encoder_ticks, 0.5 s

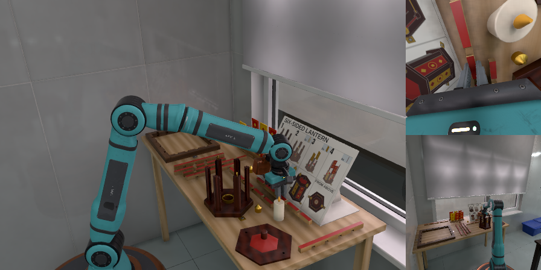R joints 31 14 99 2 64 -114, 685 -372 35, 7 -1 -100, -99 15 -7, 13. Base. Camera -173 -1218 833, 48 78 -40, 84 -54 -6
2405,2203,3170,2071,2775,756,13,0,0,2048

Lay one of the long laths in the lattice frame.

2334,2147,3129,2057,2873,834,0,0,0,2048
